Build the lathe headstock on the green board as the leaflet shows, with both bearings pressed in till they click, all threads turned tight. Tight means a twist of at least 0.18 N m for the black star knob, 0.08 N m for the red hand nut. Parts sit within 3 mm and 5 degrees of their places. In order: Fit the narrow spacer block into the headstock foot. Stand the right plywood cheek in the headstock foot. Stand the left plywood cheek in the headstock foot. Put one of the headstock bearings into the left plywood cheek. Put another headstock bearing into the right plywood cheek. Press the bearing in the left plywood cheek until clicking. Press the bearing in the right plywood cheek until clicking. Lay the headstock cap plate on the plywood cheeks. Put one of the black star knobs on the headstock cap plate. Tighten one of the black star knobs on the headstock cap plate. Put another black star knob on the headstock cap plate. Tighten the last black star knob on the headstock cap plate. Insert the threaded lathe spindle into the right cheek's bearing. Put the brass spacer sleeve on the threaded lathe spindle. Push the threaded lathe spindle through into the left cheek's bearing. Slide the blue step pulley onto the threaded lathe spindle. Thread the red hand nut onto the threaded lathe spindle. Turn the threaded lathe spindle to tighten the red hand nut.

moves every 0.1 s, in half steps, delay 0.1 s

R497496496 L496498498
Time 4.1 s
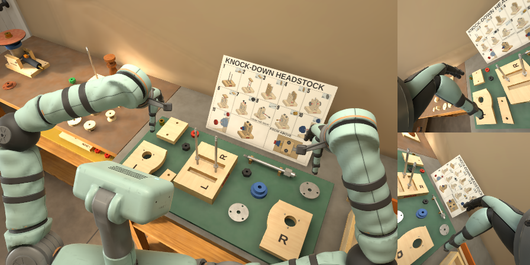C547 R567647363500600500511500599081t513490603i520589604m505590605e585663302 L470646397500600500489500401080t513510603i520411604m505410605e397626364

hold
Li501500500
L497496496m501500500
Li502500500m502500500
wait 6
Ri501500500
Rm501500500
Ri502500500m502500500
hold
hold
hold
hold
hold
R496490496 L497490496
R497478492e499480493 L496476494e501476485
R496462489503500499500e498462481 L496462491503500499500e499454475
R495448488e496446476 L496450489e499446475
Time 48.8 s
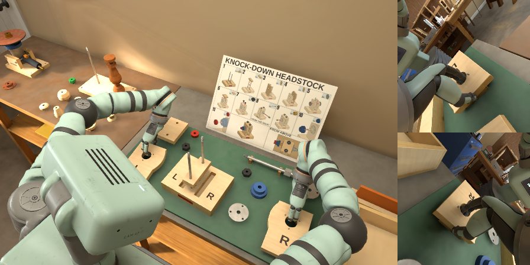C547 R571720363500600500451500413030t514518604i521560605m508561605e572653316 L453720429500600500549500587030t517483604i519440606m507440605e413653406

hold
hold
hold
R499492497 L499492497
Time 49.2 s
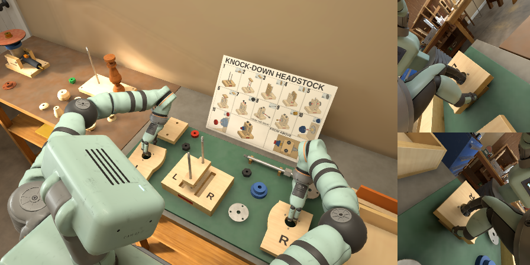C547 R571720363500600500451500413030t514518604i520561605m508561605e572653316 L453720429500600500549500587030t517483604i519440606m507441605e413653406

R499482497 L499482497
R496464498501498498500 L499466497
R493448496503498499500 L501450494501502498500
R483430494510492503500 L507434490503508490500
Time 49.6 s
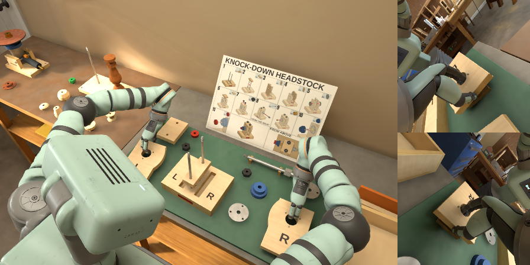C547 R571715363501600501452501413030t514518604i520561605m508561605e572651316 L453715429500600500549500587030t518482604i519439606m507440606e412650406

R472422493520486505500 L515428488504516479500
R458420495529480508500 L524428483506522470500
R447420498536474509500 L528432480508528462500
R441424502539470511500 L526436479507532459500
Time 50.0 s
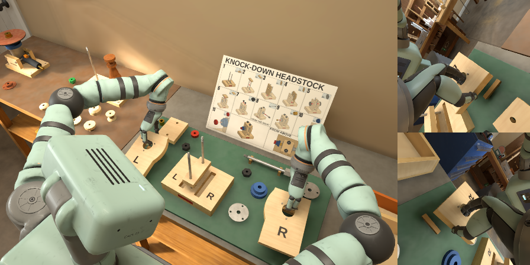C547 R564699363495598519462516409030t514518604i520561605m508561605e576642307 L458700427519598504560485579030t518482604i519439606m506440606e406642406

R440428508543468513500 L524438479508532457500
R439436514543468513500 L523442476509532455500
R438444516543468513500 L520446474509534455500
R439454519543470513500 L517452475509534455500
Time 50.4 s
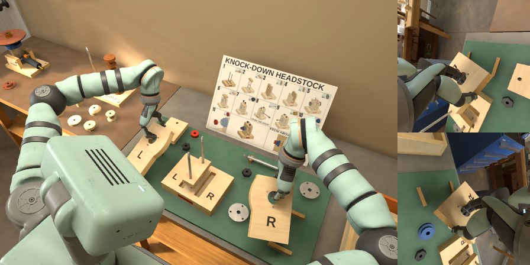C547 R550684366480586547482544412030t514519604i520561605m508561605e579637298 L465687422551586502568458560030t518482604i519439606m507440606e396638404

R441462524543470513500 L516456472509534455500
R442470527542470510500 L514462471509534455500
R441478528542470510500 L514470471509534455500
R440486530543468513500 L514476471509534455500
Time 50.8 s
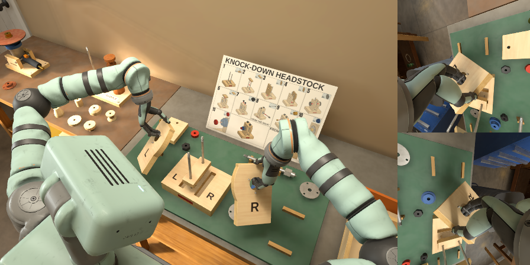C547 R536676373461565565496569428030t514519604i520561605m508561606e581639295 L470678416576564492562431538030t518482604i519439606m507440606e385638401

R441492533545468514500 L515482470507534454500
R441496533546468512500 L521488468507534454500
R439502532544468511500 L523494467508534457500
R440508530544470511500 L528502467508532457500
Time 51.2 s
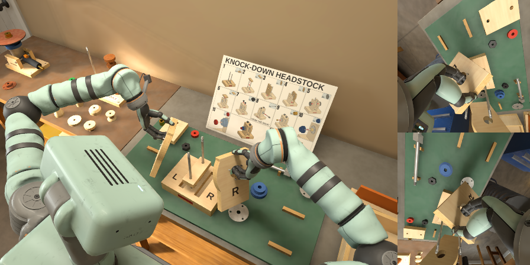C547 R522674380439538570504589455030t514519604i520561605m508561606e581647297 L475674409589536473541411518030t518482604i519439606m507440606e378643399

R442512527544470511500 L532508467509532455500
R444516521542470510500 L535514466509532455500
R449518517539472511500e491554513 L537516467509530460500
R461514512529480508500 L531514473506522470500
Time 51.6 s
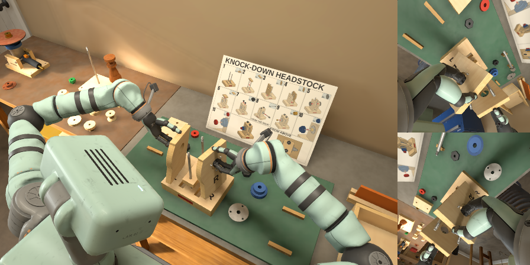C547 R509676386422511562503599487030t514519604i520561605m508561606e580658300 L482676402588509453512401503029t518482604i519439606m507440606e376652399

R475508505520486505500 L521510481503514481500
R487504500512492504500 L510504489502508492500
L503500495
hold
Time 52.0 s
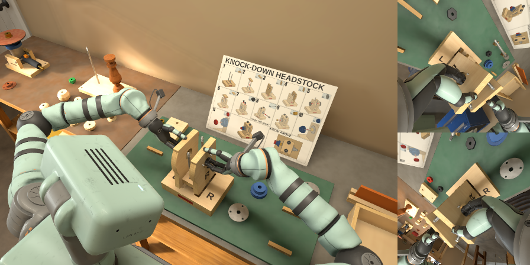C547 R504678387416500555500600500030t514519604i520561605m508561605e579665301 L486678399583501445500400500029t518482604i519439606m507440606e379658400

hold
R497500501 L499498497501498498500
R499502502499502502500 L499498497504500496500
L499498497507500495500
L499500497507500495500
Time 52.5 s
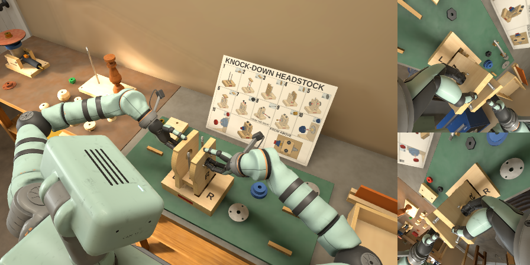C547 R504679387417501555500600499030t514519604i520561605m508561605e579665301 L486678398583501445499400498029t519482604i519439606m506440606e378658400

L497500496508500493500
L497500496510500494500
L499500497509500496500
hold
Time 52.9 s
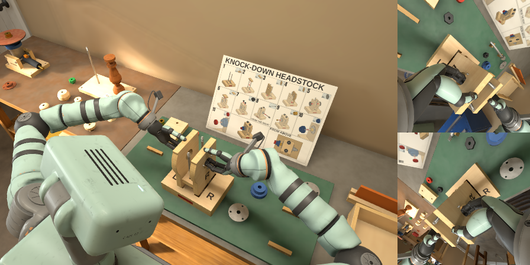C547 R504679387417501556500600499030t514519604i520561605m508561605e579665301 L486679398583501445496400493029t519482604i519439606m506440606e377659400

hold
L499500497503500499500
L502502496505502498500
L502504496
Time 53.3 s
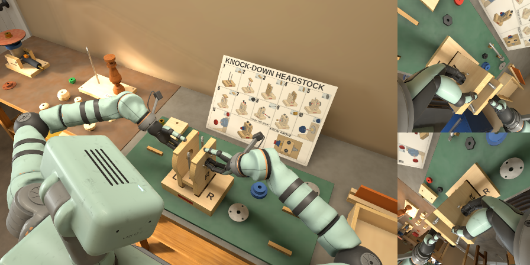C547 R504679387417501556500600499030t514519604i520561605m508561605e579665301 L486679398583501445494401489029t519482604i519439606m506440606e377659400

L499504497
L499504497
L499502497
L499500497
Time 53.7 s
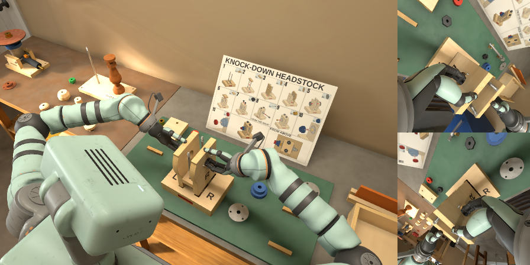C547 R504679387417501556500600499030t514519604i520561605m508561605e579665301 L487681398583502444494401487029t519482604i519439606m506440606e377660400

hold
hold
L499502497
L499506497
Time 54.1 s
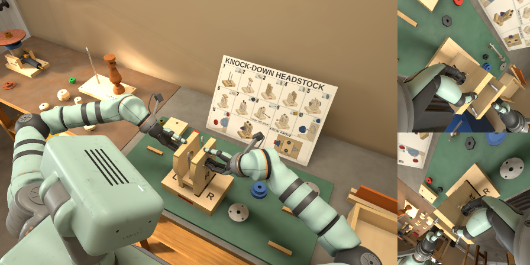C547 R504679387417501556500600499030t514519604i520561605m508561605e579665301 L487682398583502444494401487029t519482604i519439606m506440606e377660400

L499508497
L499510497
L499508497
L499506497
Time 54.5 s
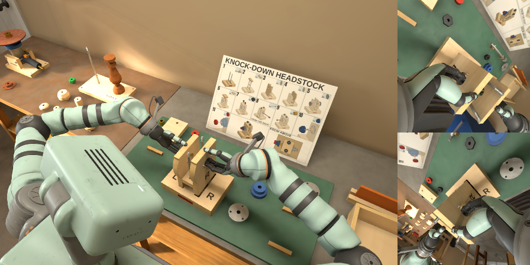C547 R504679387417501556500600499030t514519604i520561605m508561605e579665301 L487685398583502444494401488029t519482604i519439606m506440606e377661400

L499502497
hold
hold
R496502498
R496506498502502501500
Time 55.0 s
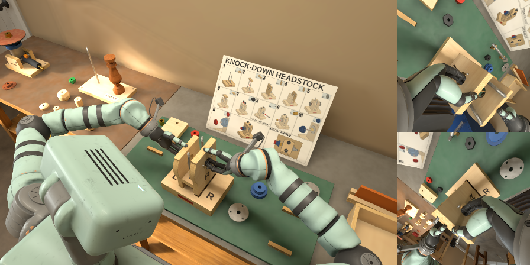C547 R504679387417501556500600499030t514519604i520561605m508561605e579665301 L487686398583502444494401487029t519482604i519439606m506440606e377662399

R496508498
R498506499
R498502499502500501500
hold
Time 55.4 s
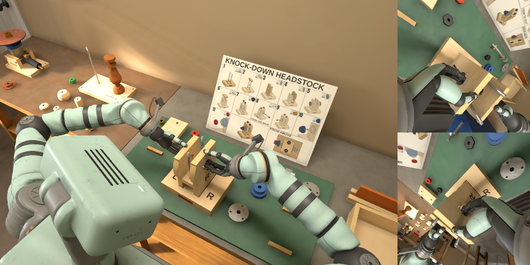C547 R504681387417501556500600499030t515519604i520561605m508561605e579666301 L487686398583502444494401487029t519482604i519439606m506440606e377662399

hold
R499502497
R499508497
R496510498
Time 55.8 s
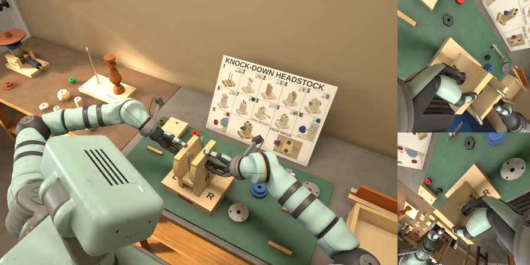C547 R504682387417500556500600500030t515519604i520561605m508561605e579667301 L487686398583502444494401487029t519482604i519439606m506440606e377662399

R496510498
R497508496
R499506497
R498502499
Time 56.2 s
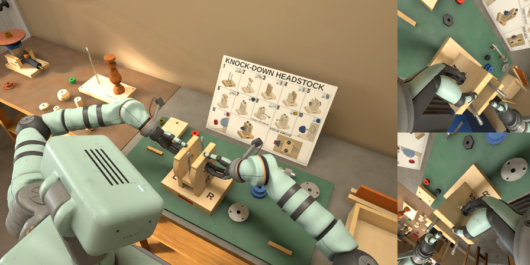C547 R504684387417500556500600500030t515519604i520561605m508561605e579668301 L487686398583502444494401487029t519482604i519439606m506440606e377662399

hold
hold
R497498496t504534486i498484496m497483494 L499498497502500501500t501466486i499518495m499515495
Rt501513497i500494499m499494498 Lt500488497i500506499m499505499
Rt500499500i500501500m500501500 L499496497t500501500i500499500m500499500
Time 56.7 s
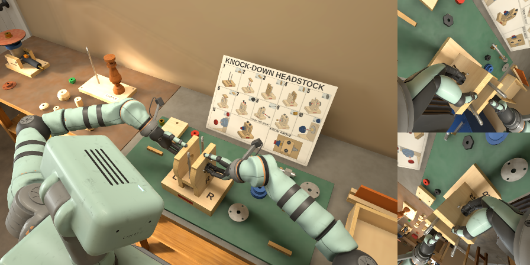C547 R504685387417501556500600500030t515519604i520561605m508561605e579669300 L487686398583502444494401487029t519482604i519439606m506440606e377662400

R498496499t500499500i500501500 Lt500501500i500499500m500499500
Rt500499500i500502500m500501500 Lt500502500i500499500m500499500
Rt500498500i500502500m500501500 Lt500502500i500499500m500499500
Rt500494500i500505500m500505500 Lt499506500i500495500m500496500
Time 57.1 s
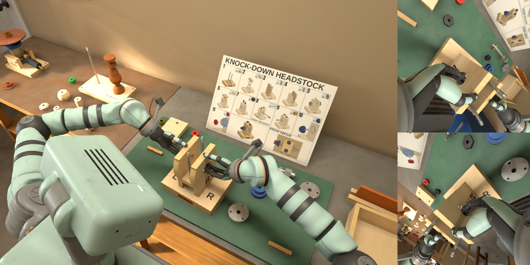C547 R504685387417500556500600500035t514516604i520564606m508564606e579669300 L487686398583503444494401487034t519484604i519436606m507437606e377662400

Rt499490500i500511500m499511500 Lt496510500i501489499m499489499
Rt499490500i500514499m498513499 Lt495510501i501486499m499488499
Ri500507500m498506500 Lt495506500i501493499m499493499
Rt499497500i500499500m498500500 Li501500500m499499500
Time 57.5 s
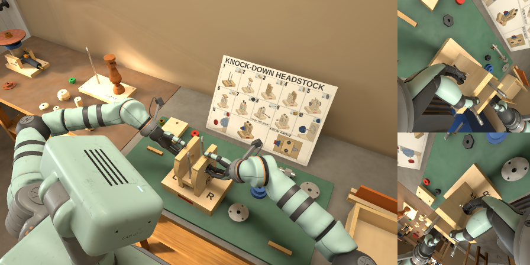C547 R504685387417500556500600500053t514508604i520574606m507574605e579669300 L487686398583503444494401487052t516492604i519426605m506428606e377662400

Rm499497500 Lt498500500i500504500
hold
Rt500501500
hold
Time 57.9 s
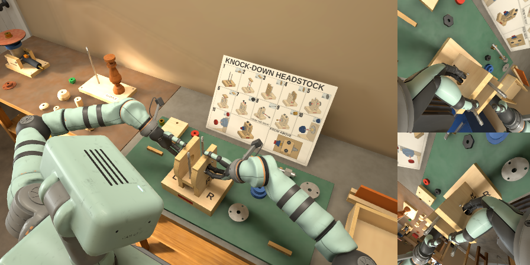C547 R504685387417500556500600500056t513505604i520574606m506574605e579669300 L487686398583503444494401487055t513495604i520427605m505427605e377662400

hold
hold
hold
R501496498
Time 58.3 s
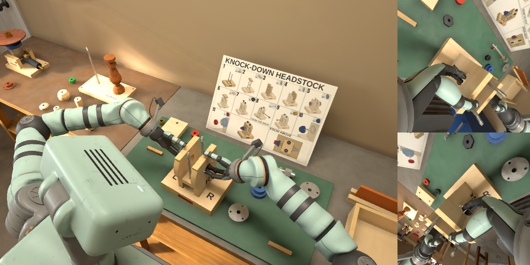C547 R504685387417500556500600500055t513506604i520573606m506573605e579669300 L487686398583503444494401487055t513494605i520427605m505427606e377662400

hold
hold
hold
hold
hold
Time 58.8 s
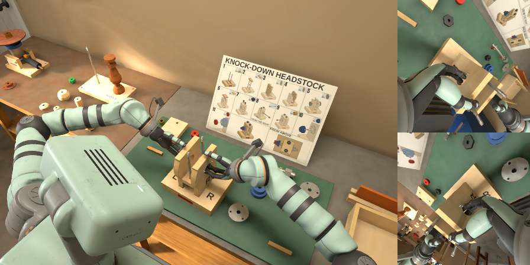C547 R504685387417500556500600500055t513506604i520573606m506573605e579669300 L487686398583503444494401487055t513494605i520427605m505427606e377662400

R509498491 L489496504
R520498483 L479496510
R531496473 L468496520
R541496467 L457498528
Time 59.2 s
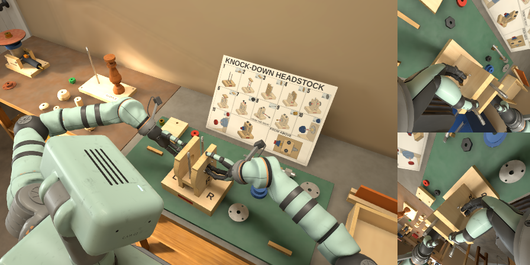C547 R506685386417500556500600500055t513506604i520573606m506573605e580669298 L484686400583503444494401487054t513494605i520427605m505427606e375661399

R544496466 L454498529
R539496471 L459496524
R522498482 L476496512
hold
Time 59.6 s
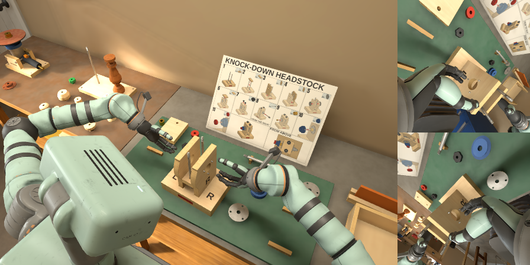C547 R515685380417500556500600500055t513506604i520573606m506573605e583667288 L476685405583503444494401487054t513494605i520427605m505427606e369660396

hold
hold
hold
R499496497
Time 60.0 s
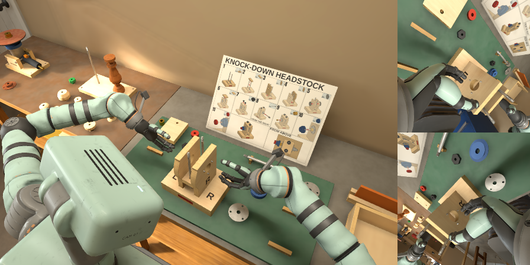C547 R516685379417500556500600500055t513506604i520573606m506573605e583667287 L474686407583503444494401487054t513494605i520427605m505427606e369659395

B504500500
B514501501
L501500503 B525501502
B527501502
